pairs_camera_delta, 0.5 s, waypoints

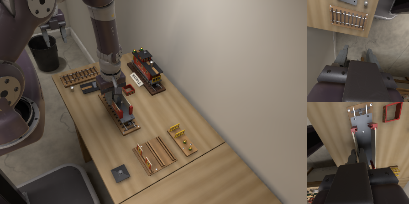R -160 -10 894, -10 66 74, 84 -34 42, 13. L -404 -254 963, -10 66 74, -84 35 -42, 57. Base. Camera 1563, 10 -66 -75

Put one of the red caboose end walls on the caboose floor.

R: position x=+2 y=-8 z=-8 rotation rx=-0.3 ry=+0.2 rz=+0.4 | L: position x=+0 y=+0 z=+0 rotation rx=+0.4 ry=-0.1 rz=-0.1 | base forward=+0 left=+0 turn_left=+0.0
